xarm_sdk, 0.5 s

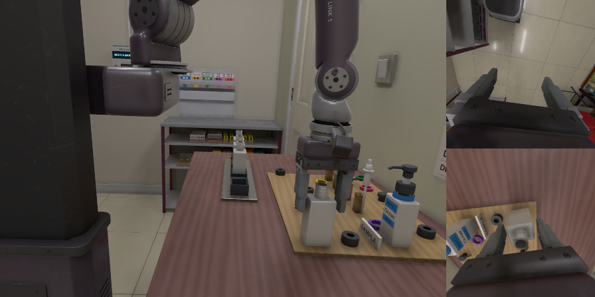R -86 -505 90, 0 0 -100, -2 100 0, 64. L 441 245 273, 0 0 -100, 0 100 0, 94. Base. Camera -554 -312 310, 97 -2 -25, -1 -100 4
right.set_servo_cartesian([-85.8, -504.9, 89.5, 180.0, 0.0, -178.6])
right.set_gripper_position(580)
left.set_servo_cartesian([441.2, 245.0, 273.4, 180.0, -0.1, 180.0])
left.set_gripper_position(850)
base.move(0.0, 0.0, 0.0)

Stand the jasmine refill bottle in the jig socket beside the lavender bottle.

right.set_servo_cartesian([-85.2, -504.8, 89.7, 179.9, 0.0, -178.6])
right.set_gripper_position(381)
left.set_servo_cartesian([441.3, 245.1, 273.4, 180.0, -0.1, 180.0])
